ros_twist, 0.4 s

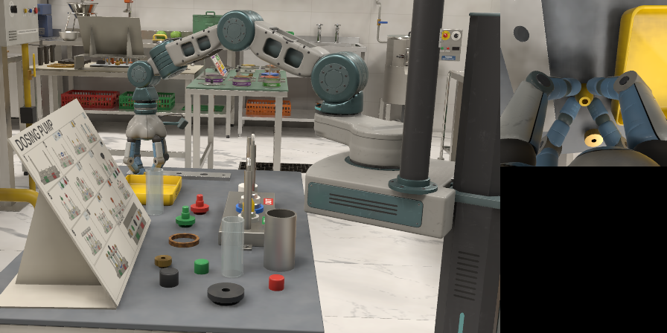R 688 22 21, -6 6 -100, 28 96 4, 19, tips 0 -18 157, 19 0 157, 0 20 157, -19 0 158. Base. Camera -407 1343 463, 49 -84 -24, -86 -51 3

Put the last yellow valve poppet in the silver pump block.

twist: {linear: {x: 0.000, y: 0.000, z: 0.007}, angular: {x: 0.00, y: 0.00, z: 0.00}}
gripper: {position: 0.004}
thumb: {thumb_x: 0.000, thumb_y: 0.000, thumb_z: 0.000}
index: {index_x: 0.000, index_y: 0.000, index_z: 0.000}
middle: {middle_x: 0.000, middle_y: 0.000, middle_z: 0.000}
ring: {ring_x: 0.002, ring_y: 0.000, ring_z: -0.001}
cmd_vel: {linear: {x: 0.000, y: 0.000}, angular: {z: 0.000}}
